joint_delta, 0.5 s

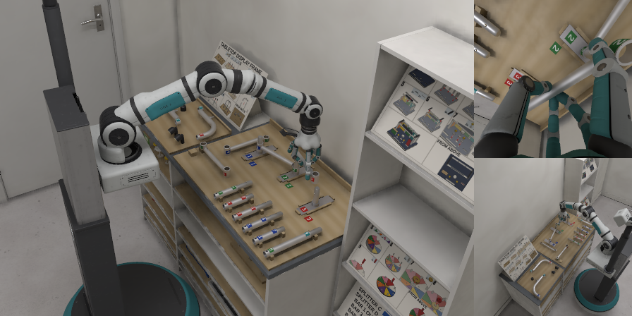R joints 11 59 59 0 61 -4, 746 -133 156, 0 0 -100, 99 -12 0, 12, tips 0 -16 145, 89 -29 145, 7 11 145, -6 11 144, -89 -29 145. Torso joints 719. Base. Camera -228 -1590 1488, 34 72 -60, 91 -42 1

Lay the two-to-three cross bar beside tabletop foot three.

R505542442499511497497t500530476i500500500m495476484r506477484l500500500 B500500500
